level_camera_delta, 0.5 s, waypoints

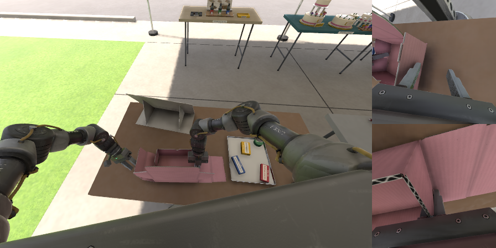R 66 812 256, 0 90 -43, 100 0 -1, 3. L -294 765 258, 58 74 -35, -79 62 1, 60. Base. Head -10 54. Camera 1615, 0 81 59, 100 0 0

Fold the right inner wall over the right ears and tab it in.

R500506500500501500498 L602482500497501503501 B500500500 E501500
